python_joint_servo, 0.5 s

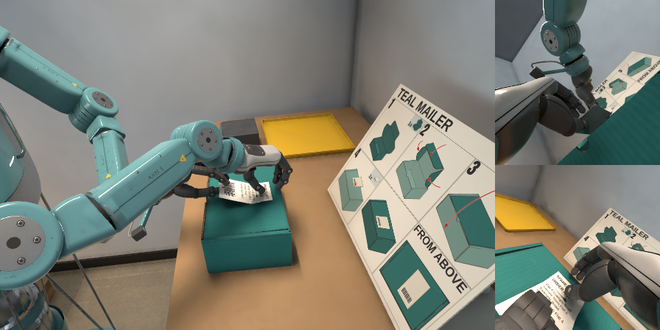R joints 52 9 -51 69 17 -50 41, 634 -18 107, 18 21 -96, 96 17 22, 22, tips 15 29 125, 21 66 125, 5 66 125. L joints 48 10 -98 77 -62 -83 111, 536 -7 122, 91 -2 -41, -41 6 -91, 10, tips 16 -33 124, 21 -58 124, 4 -58 125. Torso joints 353. Base. Camera 516 -589 512, 11 85 -52, 98 -19 -9
right.servo_j([0.902, 0.149, -0.885, 1.212, 0.303, -0.881, 0.721])
right.gripper.move(0.022)
right.move_thumb(0.015, 0.029, 0.125)
right.move_index(0.021, 0.066, 0.125)
right.move_middle(0.005, 0.066, 0.125)
left.servo_j([0.835, 0.167, -1.703, 1.349, -1.084, -1.446, 1.936])
left.gripper.move(0.010)
left.move_thumb(0.016, -0.033, 0.124)
left.move_index(0.021, -0.058, 0.124)
left.move_middle(0.004, -0.058, 0.125)
torso.move(0.353)
base.move(0.000, 0.000, 0.000)

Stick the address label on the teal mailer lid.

right.servo_j([0.888, 0.143, -0.890, 1.179, 0.288, -0.846, 0.724])
right.gripper.move(0.028)
right.move_thumb(0.016, 0.023, 0.126)
right.move_index(0.021, 0.065, 0.125)
right.move_middle(0.005, 0.065, 0.125)
left.servo_j([0.811, 0.193, -1.711, 1.421, -1.103, -1.481, 1.900])
left.gripper.move(0.000)
left.move_thumb(0.015, -0.037, 0.122)
left.move_index(0.021, -0.057, 0.124)
